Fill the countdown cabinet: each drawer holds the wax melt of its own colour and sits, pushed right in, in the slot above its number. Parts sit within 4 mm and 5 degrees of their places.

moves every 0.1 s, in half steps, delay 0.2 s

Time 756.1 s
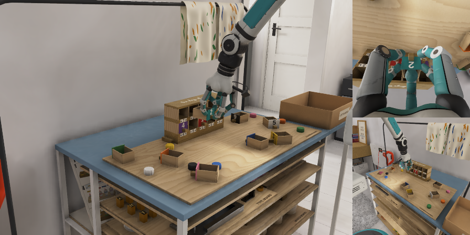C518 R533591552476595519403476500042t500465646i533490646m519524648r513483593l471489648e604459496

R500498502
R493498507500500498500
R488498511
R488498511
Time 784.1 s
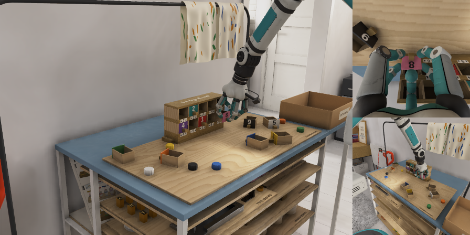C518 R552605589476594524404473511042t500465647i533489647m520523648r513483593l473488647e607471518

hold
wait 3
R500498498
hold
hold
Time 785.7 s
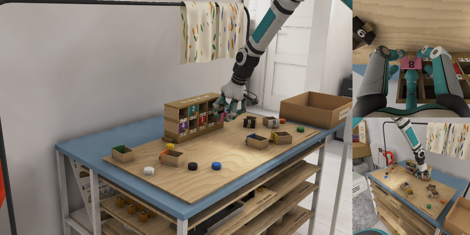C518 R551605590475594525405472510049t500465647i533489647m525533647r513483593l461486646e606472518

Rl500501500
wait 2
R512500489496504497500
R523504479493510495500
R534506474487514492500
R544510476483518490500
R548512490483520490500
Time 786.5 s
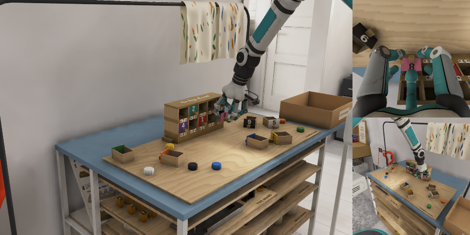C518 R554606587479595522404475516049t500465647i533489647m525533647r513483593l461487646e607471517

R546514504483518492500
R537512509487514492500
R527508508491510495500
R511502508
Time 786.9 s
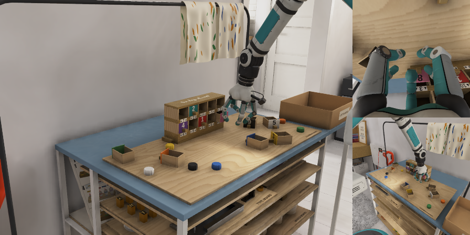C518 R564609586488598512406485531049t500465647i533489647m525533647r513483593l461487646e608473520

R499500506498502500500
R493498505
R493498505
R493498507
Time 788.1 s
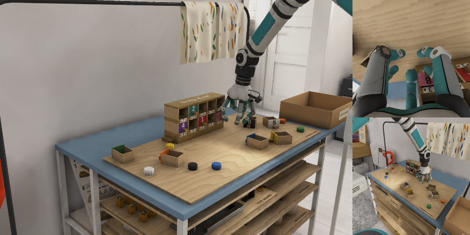C518 R562610591490599509407487535048t500465647i533489647m524533647r513483593l461487646e607477523

R495498505
hold
Rm500501500
Rm500503500
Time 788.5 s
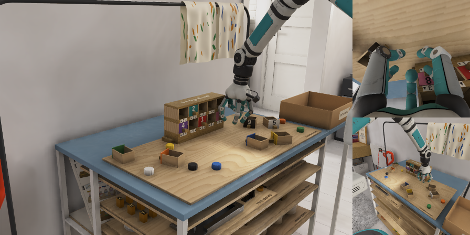C518 R560610593490599510407487535048t500465647i533489647m524532647r513483593l461487646e606478524

Rm500505500
R503498496m500506500
R510490485m500507500
R516480470m500506501
R502480442498500498500m500500501
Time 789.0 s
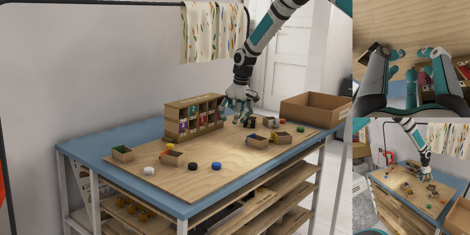C518 R560610592490599510407487535049t500465647i533489647m524534646r513483593l461487646e607477523

R479486418m500496500
R457492403496498497500
R445496398497496496500m500497500
R440498395m500498500
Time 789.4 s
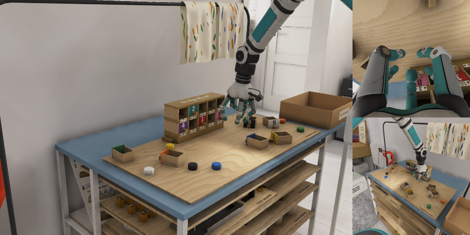C518 R560607581491599509407488535050t500465647i533489647m524536647r513483593l461487646e606471518

R440498395496498497500
R441498397494498497500
R441500397494498497500
R441498397496498497500
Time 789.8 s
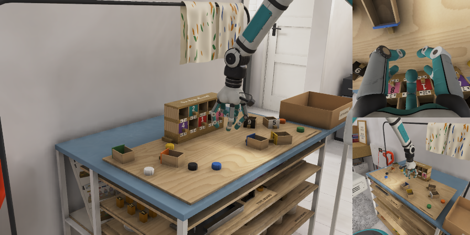C518 R545606556494600507406492533049t500465647i533489647m524533647r513483593l461487646e598467505

R442498395496498497500
R441498397494498497500
R441498397494498497500
R441498397496496497500
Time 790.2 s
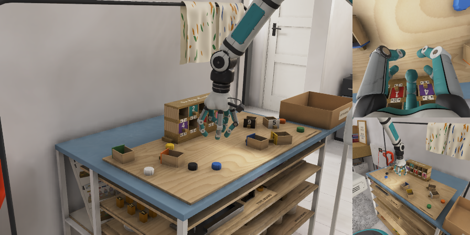C518 R532607533497600504405495532049t500465647i533489647m524533647r513483593l461487646e591467494

R443498399496496497500
R448498408496498497500
R454498421496498497500
R466498441
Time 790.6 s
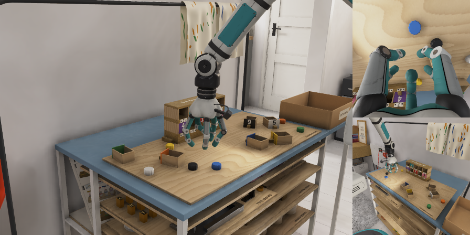C518 R521607513499600502405498530049t500465647i533489647m524533647r513483593l461487646e586468487

R479498461
R493498481498500502500
hold
hold
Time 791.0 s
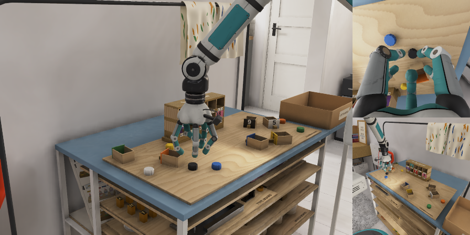C518 R513607499501600501404500530049t500465647i533489647m524533647r513483593l461487646e581470480

hold
hold
hold
hold
R504498503
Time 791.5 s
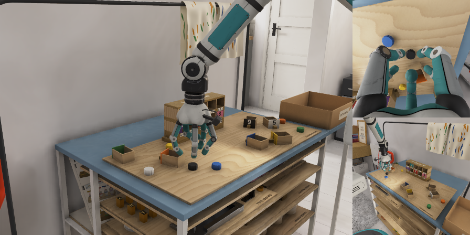C518 R513607498500600500404500530049t500465647i533489647m524533647r513483593l461487646e581470480

hold
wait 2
R502512500
R502528500
R504540503
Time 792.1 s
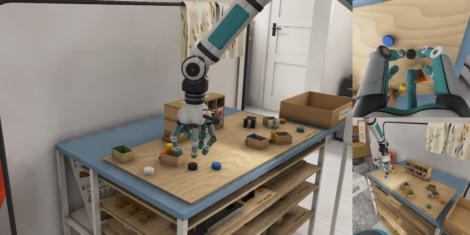C518 R513607499500600500404500530049t500465647i533489647m524533647r513483593l461487646e581470480

R504544503
R502538500500500500500
R502528498
R502514500
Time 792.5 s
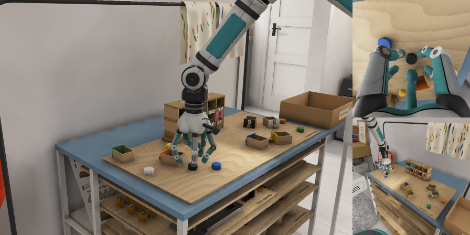C518 R513616499500600500404500530049t500465647i533489647m524533647r513483593l461487646e577476482

hold
R504498501
hold
Rt500511500i492503501m494492500l510503501
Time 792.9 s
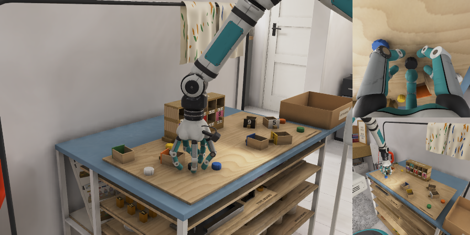C518 R513619499500600500404500530049t500465647i533489647m524533647r513483593l461487646e576477482

Rt500514500i493503501m496494502l507502502
Ri492503501m496494502l507502502
Ri491503499m496494501l508502501
Rm494492500l509503500
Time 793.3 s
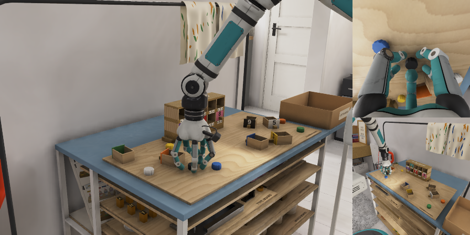C518 R513619499500600500404500530037t500476647i527491648m520528648r513483593l467489648e576477482

Rm493491499l510503499
Rm494491498l510503498
hold
hold
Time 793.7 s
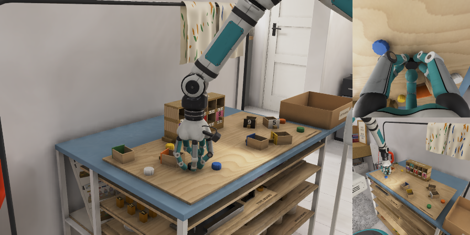C518 R513619499500600500404500530028t500479647i520494647m514519648r513483593l477492648e576477482

Rm496495497l507503497
Rm493493496l510505496
Ri500500499m492491494l512506494
Rt500502499i499500499m490490493l514507493
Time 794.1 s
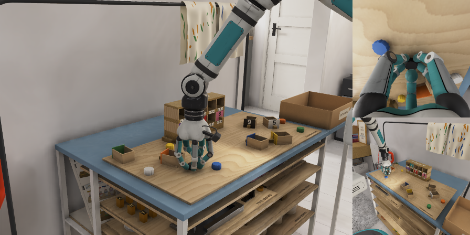C518 R513619499500600500404500530026t500479647i520494647m513517648r513483593l480493648e576477482

R502494500t500503498m489489492l515507491
R502478500t500504497i498500499m488489492l515508491
R504458503
R512440518500504500500
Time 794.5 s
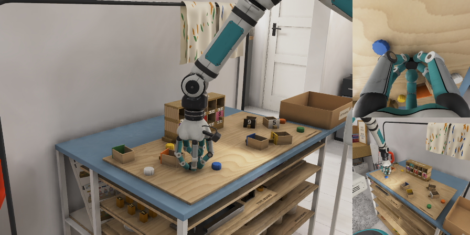C518 R513619499500600500404500530025t500480647i520494647m513516647r513483593l481493648e576477482

R525436538498510500500
R545456569498518500500t500499502i500500501m497497499l503501499
R560482593498526498500m495495498l504501498
R567492602498528498500t500500502i499500501m494493496l505502497
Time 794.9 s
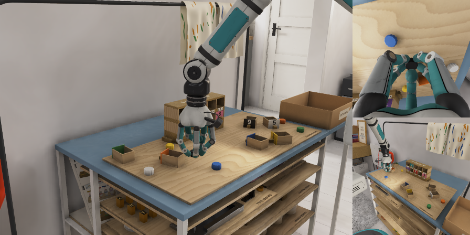C518 R517606504500600499406500534025t500480646i520494646m513517647r513483593l481494647e584469485

R569492602500528500500t500502500m492491494l508504495
R569492602500528500500t500503499m491490493l510506494
R569494602500528498500t500504497i499501498m490490492l512507493
R567492602500528498500
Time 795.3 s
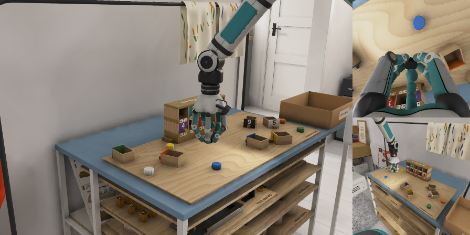C518 R529605524500600498414501551026t500479648i520493648m512516648r513483593l480493647e590467493

R567492602500528500500
R567492602500528500500
R567492602498528500500t500499500i500500501m498497499l504502499
R567494602498528498500i499499501m497495499l506502499
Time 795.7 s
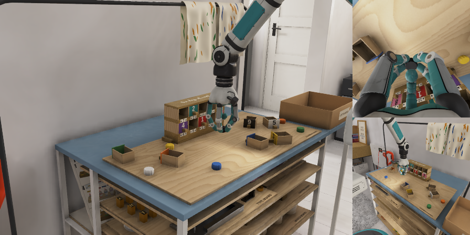C518 R543604546500600497427502568025t500480646i520494646m512516647r513483593l481493647e597467503

R567494602500528498500t500501499m496494498l508503498
R567492602500528500500t500503499m493492497l510505497
R569492602500528500500t500504498i498501499m491491495l512506495
R567492602500528500500t500505498i498501498m489490493l513507493
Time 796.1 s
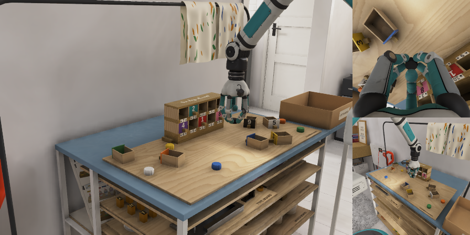C518 R557602569500600496443504582026t500479647i520493647m513516648r513483593l481493648e604470514

R565494600500528500500
R560494591500524500500
R552494576500520500500t500499501i499500500m497497496l502500497
R537494555500516498500m496497496l500499498
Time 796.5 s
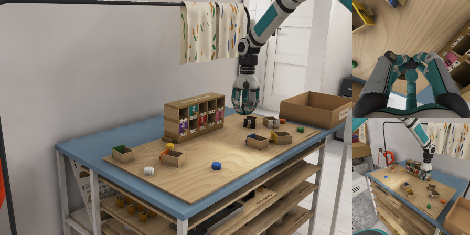C518 R571601592499600495462504592025t500481646i520494647m513517649r513483593l481494648e611476524

R525496536502512498500i498500500m495495495
R512496518502506500500m494493495l505502496
Rt500502498i499500500m493491495l508504495
R500498498t500504497m494490496l511506494
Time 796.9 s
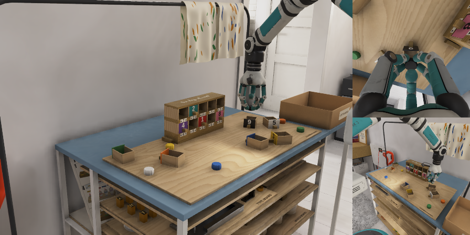C518 R580601605499600494474505596026t500479647i519494647m511517646r513483593l479492648e615481531

hold
hold
Rt500501501i500501499m498498499l505502500
R501498496m496497498l507503500
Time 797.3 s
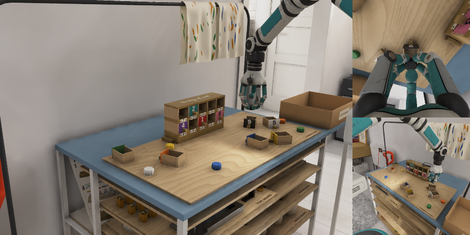C518 R580600606498600495474505597025t500480646i519493647m512516647r513483593l480493646e615481531

Rt500502501i500501498m494495497
Rt500503500m492493496l510503498
Rt500503499i499500499m491491495l512504495
Rt500504497i499500500m490490493l512504493
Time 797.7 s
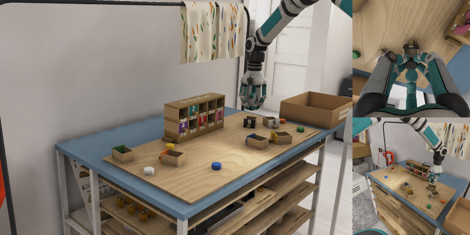C518 R580600605498600495474505597026t500480648i520494646m512517648r513483593l480494649e615481531

hold
R500508498
R500528498t500499500i500499501m499497499l503502497
R502542498500498500500i499499502m499495498
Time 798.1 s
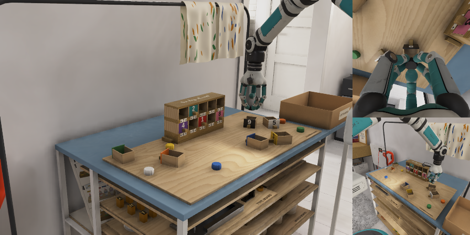C518 R580600605498600495474505597025t500480647i520494646m511517648r513483593l481493649e615481531

R502544498t500500499i499499502m498494497l504504496
R502530498t500502498m496492495l507505495
R500512498t500504497i498501498m493492494l509505494
Rt500506498i498502497m491492493l511505494
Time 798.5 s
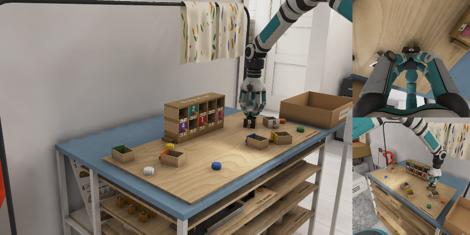C518 R580609605498600494474505596026t500479647i520493648m513516648r513483593l480493647e614485533

hold
hold
Rt500488498i507497499m505506499l493497499
Rt500490497i507496499m506505499
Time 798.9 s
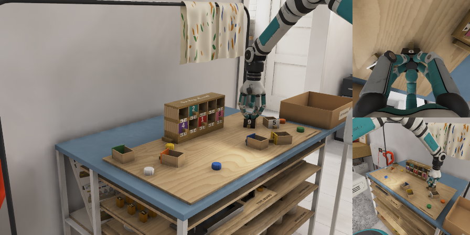C518 R580610605498600495474505596025t500481646i519494646m513516647r513483593l480495646e614486534

Rt500489497i507496499m506505499l493497499
Rt500491501i510497501m506508500l492497499
Rt500494503m505510501l490496501
Rt500498503i505499501m505510501l488496502
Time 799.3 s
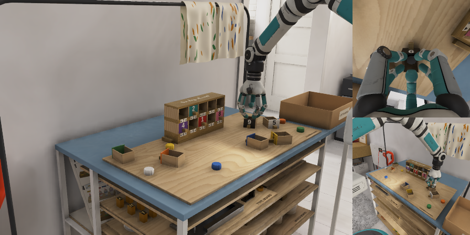C518 R580610605498600495474505596036t500471643i525491645m518521645r513483593l475493645e614486534

Rt500500502i502500501m503507501
Rl495498501
hold
hold
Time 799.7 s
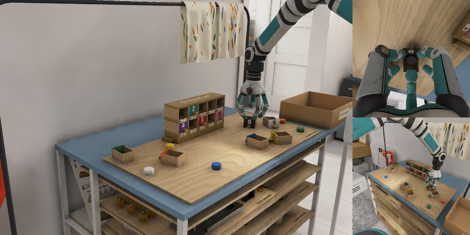C518 R580610605498600495474505596047t500465646i533489646m524532646r513483593l462488646e614486534

R507480493500502498500
R514462484497504494500
R533462462492508487500
R550474440485514478500
